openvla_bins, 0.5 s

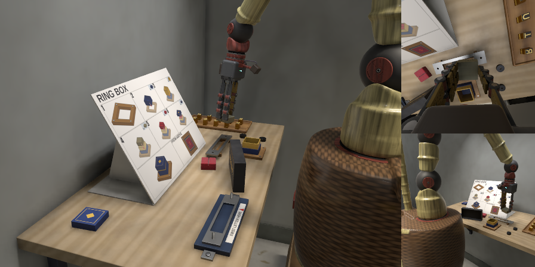R 90 -73 1132, -14 95 29, 53 -18 83, 44. Camera 444, 1 -94 -35

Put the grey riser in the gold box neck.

181 151 85 129 85 127 78
